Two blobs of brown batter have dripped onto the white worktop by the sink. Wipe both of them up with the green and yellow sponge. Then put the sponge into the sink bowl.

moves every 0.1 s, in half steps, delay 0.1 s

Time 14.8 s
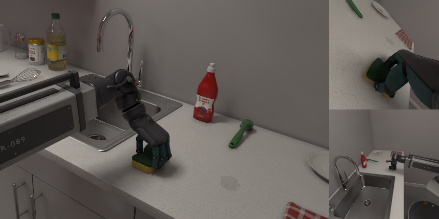C524 R502611424500600500593500464046t518513623i521575623m504573624r488569620l472569608e459564410

R514502530
R518502544
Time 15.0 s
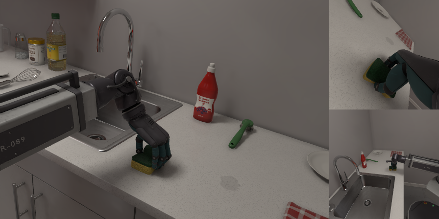C524 R503610426500600500593500464046t516513623i521575623m504573624r488569620l472569608e461564413

R518502544
R512502522
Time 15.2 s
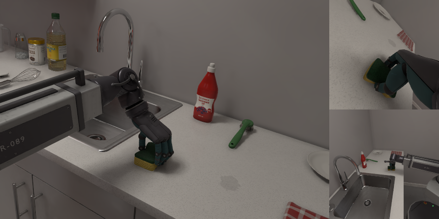C524 R505611431500600500593500464046t516513623i521575623m504573624r488569620l472569608e463563417

R502502494
R490502466
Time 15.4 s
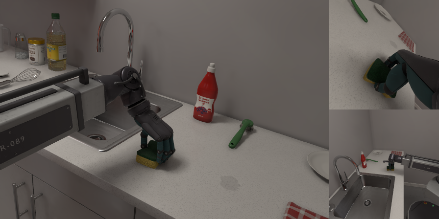C524 R505611431500600500593500464046t516513623i521575623m504573624r488569620l472569608e463563418

R482502448
R484502452
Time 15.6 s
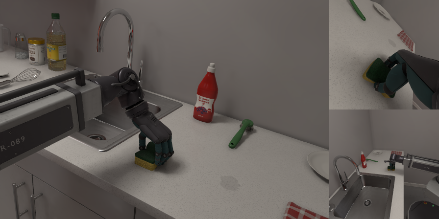C524 R503611427500600500593500464046t518513623i521575623m504573624r488569620l472569608e462563415

R492502472
R506502508
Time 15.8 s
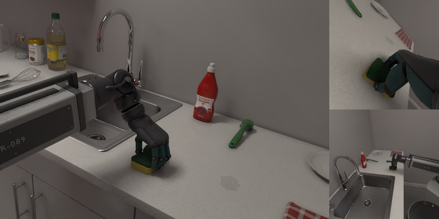C524 R501611423500600500593500464046t518513623i521575623m504573624r488569620l472569608e459564409

R516502534
R514502530
